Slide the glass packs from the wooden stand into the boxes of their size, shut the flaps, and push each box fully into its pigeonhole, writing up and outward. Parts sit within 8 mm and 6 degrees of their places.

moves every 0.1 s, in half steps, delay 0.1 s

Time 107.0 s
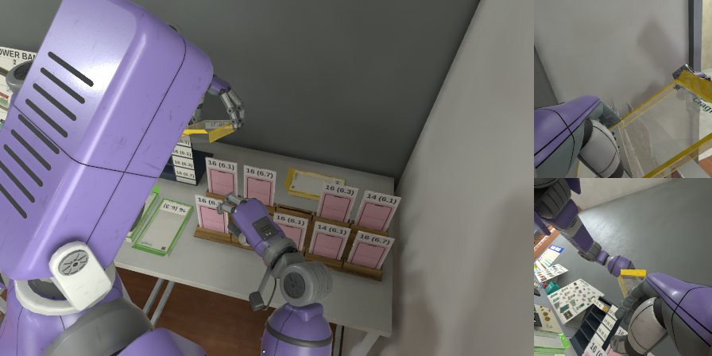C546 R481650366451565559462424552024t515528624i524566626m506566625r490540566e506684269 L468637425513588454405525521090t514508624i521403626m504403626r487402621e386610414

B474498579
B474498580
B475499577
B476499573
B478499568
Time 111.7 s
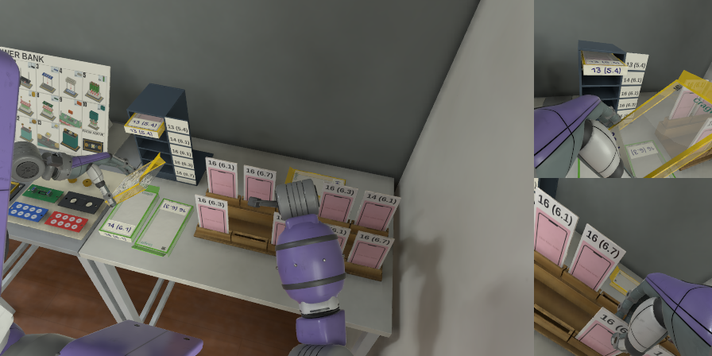C546 R519674385500600500524500597015t515531624i524560625m506562625r490540566e526659295 L414676409563575480470500404091t515509624i521403626m504403626r488403622e320618351

Rt500503500i500495500m500495500
Rt500504500i500495500m500495500
Rt500504500i500495500m500495500
Rt500504500m500496500
Rt500502499i499498499m500499499
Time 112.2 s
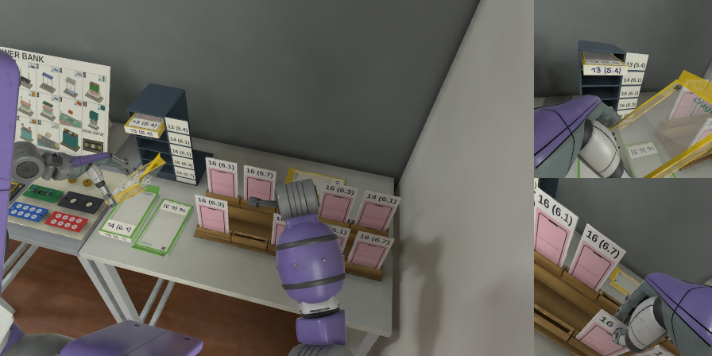C546 R519674385500600500524500597003t515536624i524553626m506553626r490540566e526659295 L414676409563575480470500404091t515509624i521403626m504403626r488403622e320618351

Rt501507497i499497498m500498498r500500498
Rt501511496i498495498m500496497r500500497
R500486500r500500497
R500458500t501510497r500500497
R491428497504494501500i499494498r500500497
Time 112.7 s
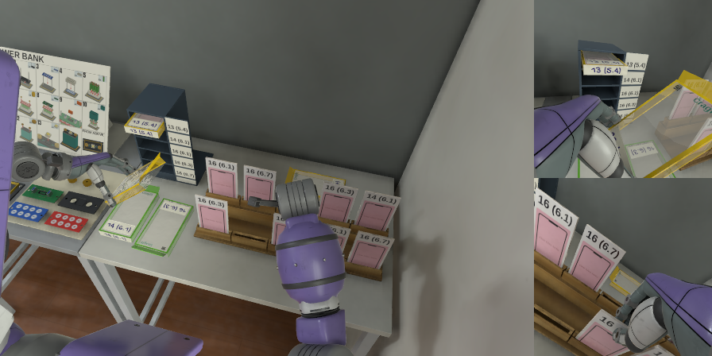C546 R519673385500600500524500597000t515537624i523552626m507552625r490541563e526658295 L414677409563575480470500404091t515509624i521403626m504403626r488403622e320618351

R476404493510482504500r500500497
R456398488520468505500r500501497
R438404484530456510500
R421414478534450511500r500501497
R411426474535448509500e490518496
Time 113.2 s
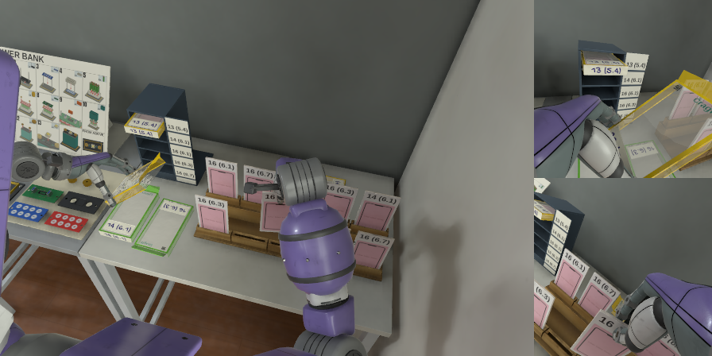C546 R509649383494599515502485599000t515537624i524552626m507553625r490541558e529653298 L414676409563575480470500404091t515509624i521403626m504403626r488403622e320618351

R409436476537448511500e482526502
R415444484536448512500r500501499 Lt500462503i500523501m500514500r500508501
R425450494536446512500
R442456505534446511500
R452460515534446514500
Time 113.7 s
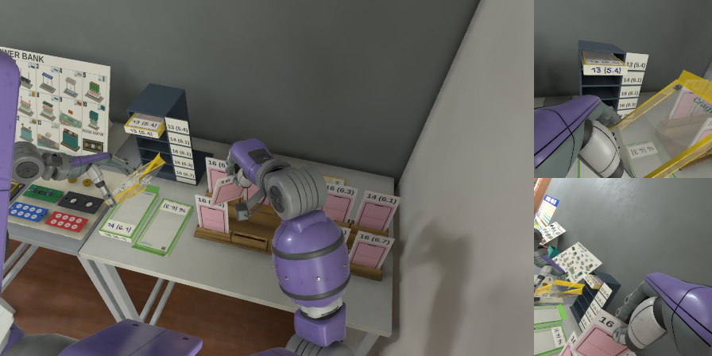C546 R485631379472588539460452578000t515537624i524552626m507553625r490543556e524658299 L414676409563575480470500404091t515509624i521403626m504403626r487403622e320618351

R458462520533446515500
R459470525531448514500
R452478529533448512500e446504564
R451496525524460510500
R451516519514478505500
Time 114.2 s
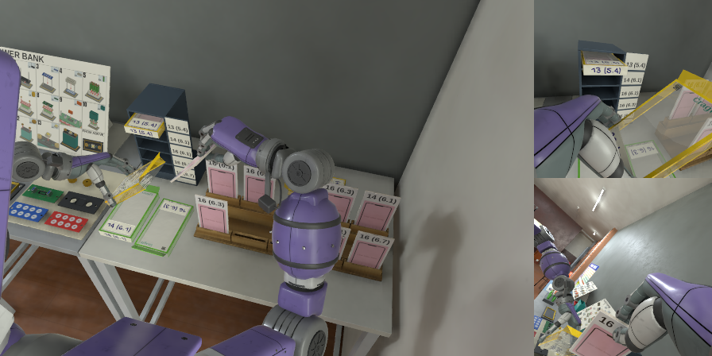C546 R472621384441570541438428532000t515537624i524552626m507553625r490543556e514660312 L414676409563575480470500404091t515509624i521403626m504403626r487403622e320618351

R465522510
R486514503501498501500
hold
hold
R500500500
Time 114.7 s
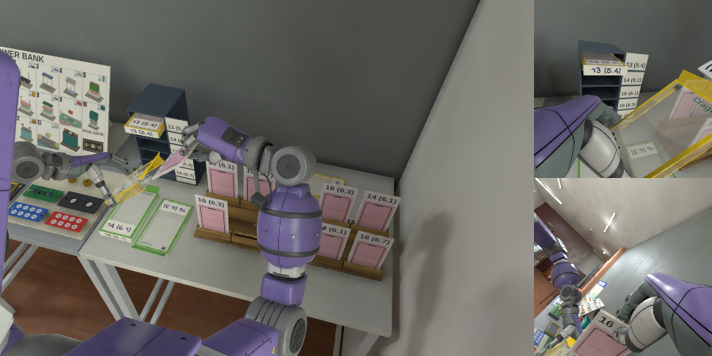C546 R464624387435565539437425520000t515537624i524552626m507553625r490543556e508663315 L414676409563575480470500404091t515509624i521403626m504403626r487403622e320618351

R497502503499500504500
R493504504497498511500
R487510504497498511500
R480520506
R479520505
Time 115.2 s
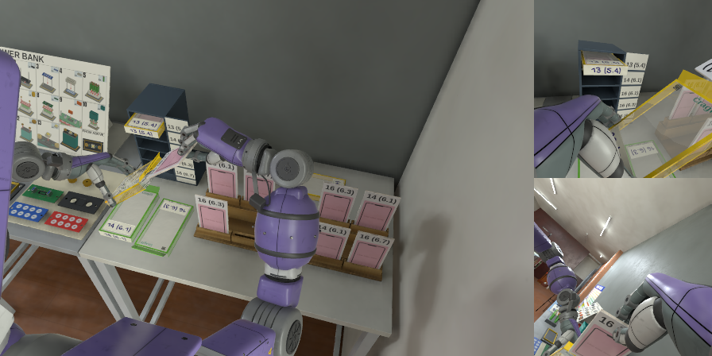C546 R463624387431562537441422521000t515537624i524552626m507553625r490543556e506665315 L414676409563575480470500404091t515509624i521403626m504403626r487403622e320618351

R483514500
R489510497
R491508492
R493506496499498501500
R493508504497496503500
